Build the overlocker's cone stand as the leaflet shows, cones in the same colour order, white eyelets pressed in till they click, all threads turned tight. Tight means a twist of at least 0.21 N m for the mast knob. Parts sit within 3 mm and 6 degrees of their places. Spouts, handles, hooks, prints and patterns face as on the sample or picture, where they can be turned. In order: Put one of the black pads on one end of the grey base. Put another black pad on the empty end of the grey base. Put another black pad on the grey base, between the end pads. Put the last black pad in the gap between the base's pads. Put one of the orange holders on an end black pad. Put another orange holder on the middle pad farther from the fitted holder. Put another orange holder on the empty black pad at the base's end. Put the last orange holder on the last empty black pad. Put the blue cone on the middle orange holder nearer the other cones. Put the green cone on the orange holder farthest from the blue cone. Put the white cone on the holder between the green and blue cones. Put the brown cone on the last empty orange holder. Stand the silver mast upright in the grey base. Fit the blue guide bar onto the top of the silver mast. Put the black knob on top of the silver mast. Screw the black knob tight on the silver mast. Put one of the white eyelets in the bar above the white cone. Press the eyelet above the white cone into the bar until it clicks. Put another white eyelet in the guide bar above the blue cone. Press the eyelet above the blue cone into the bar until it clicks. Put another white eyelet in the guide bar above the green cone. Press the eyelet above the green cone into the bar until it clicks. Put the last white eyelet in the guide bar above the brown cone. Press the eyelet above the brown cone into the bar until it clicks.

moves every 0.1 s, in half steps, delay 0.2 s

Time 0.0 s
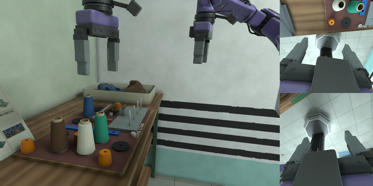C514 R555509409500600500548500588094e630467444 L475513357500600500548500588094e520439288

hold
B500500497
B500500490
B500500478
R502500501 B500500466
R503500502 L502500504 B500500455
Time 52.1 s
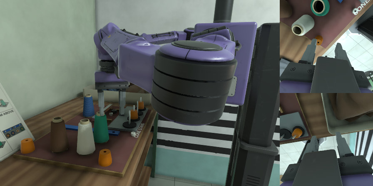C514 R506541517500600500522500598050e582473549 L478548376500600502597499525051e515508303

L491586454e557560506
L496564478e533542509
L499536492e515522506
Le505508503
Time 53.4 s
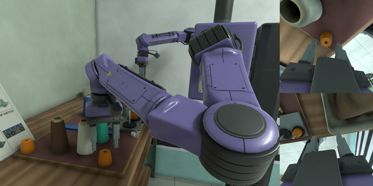C514 R506541517500600500522500598050e582473549 L476569364500600500596500529051e532529304

L500526500
hold
L500506500
hold
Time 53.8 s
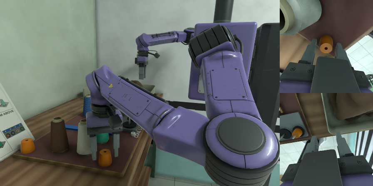C514 R506541517500600500522500598050e582473549 L476576364500600500596500529051e535534306

hold
L500500500500500500475
hold
hold
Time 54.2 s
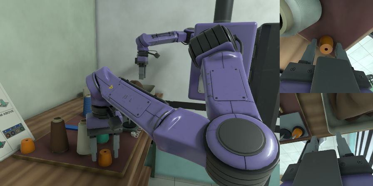C514 R506541517500600500522500598050e582473549 L476576364500600500596500529051e536535307

hold
L500496500
L500480500
L502458504e482472487
L504428518e460448481
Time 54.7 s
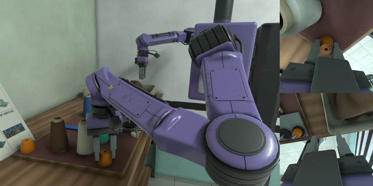C514 R506541517500600500522500598050e582473549 L476576364500600500596500529035e536535307

L509406536
L515402565e407374475
L522414587e389328487
L527436607
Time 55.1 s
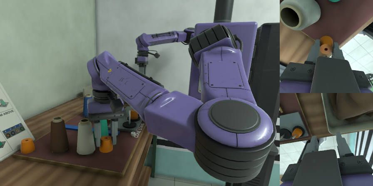C514 R506541517500600500522500598050e582473549 L476564367500600500596500529035e530528304

L530454620e379272549
L530472627e386286588
L532482634
L531492635503500500500
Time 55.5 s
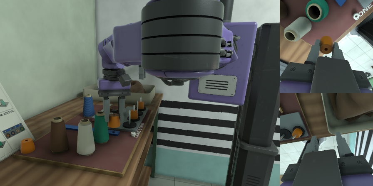C514 R506541517500600500522500598050e582473549 L481554384500600499596501529035e511495304

L531496635
L531502632
L532504628e447446644
L528506609e461470617
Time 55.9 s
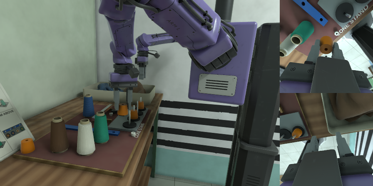C514 R506541517500600500522500598050e582473549 L486552406500600499596501530035e495467326

L522504582
L512502548
hold
hold
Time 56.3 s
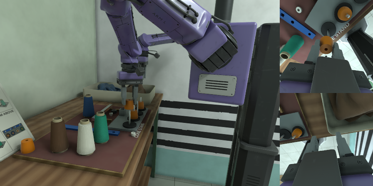C514 R506541517500600500522500598050e582473549 L491553423500600499596500529035e487460347

hold
hold
hold
L499508502
L500516500
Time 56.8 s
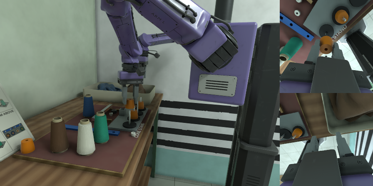C514 R506541517500600500522500598050e582473549 L491553425500600500596500529035e487460350

L500524500
L498530499
L500538500
L500550500
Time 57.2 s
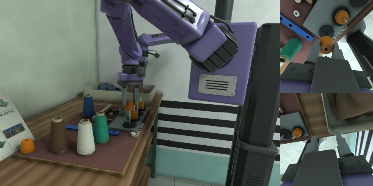C514 R506541517500600500522500598050e582473549 L491555425500600500596500529035e486460351

L500562500e478530521
L500568500e477536523
L500560500
L500544500
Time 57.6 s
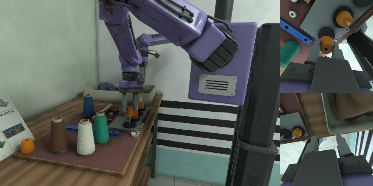C514 R506541517500600500522500598050e582473549 L491561425500600500596500529035e484463354

L500524500
hold
hold
hold
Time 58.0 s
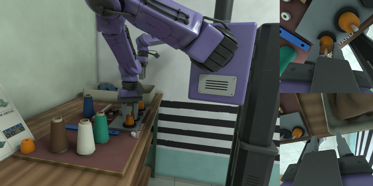C514 R506541517500600500522500598050e582473549 L491571425500600500596500529034e481467357

L500500500500500500510
hold
hold
hold
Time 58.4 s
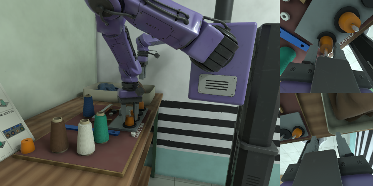C514 R506541517500600500522500598050e582473549 L491571425500600500596500529044e481468357

L500496500
L500480500
L500456500
L497422498e523466465
L489396492500500500507e532462449
